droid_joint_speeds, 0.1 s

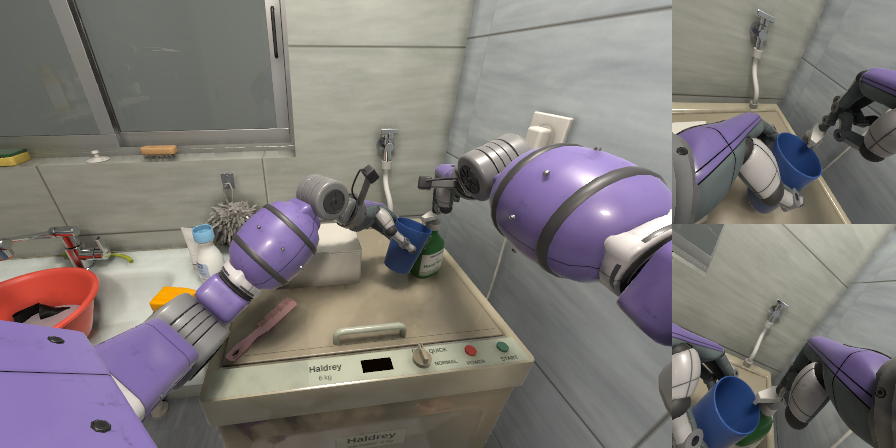R joints 118 -15 -85 34 -117 39 -150, 704 216 1081, 31 21 -93, 80 47 37, 0, tips 21 45 81, 17 48 125, 6 44 74, -10 40 66. L joints 64 39 -12 92 52 -67 66, 650 249 1021, 31 -73 -61, -85 -50 17, 62, tips 16 -6 124, 21 -83 125, 4 -82 125, -13 -81 122. Torso joints 430. Camera 157 55 1339, 69 54 -48, 61 -79 0

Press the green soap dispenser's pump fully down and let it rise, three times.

[0.16, -0.11, 0.15, -0.27, 0.21, 0.04, -0.30, 1.00, 0.000, 0.000, 0.000, 0.000, 0.000, 0.000, 0.000, 0.000, 0.000, 0.000, 0.000, 0.000, -0.01, 0.01, 0.01, 0.02, 0.00, 0.00, 0.01, 0.51, 0.000, 0.000, 0.000, 0.000, 0.000, 0.000, 0.000, 0.000, 0.000, 0.000, 0.000, 0.000, 0.001]
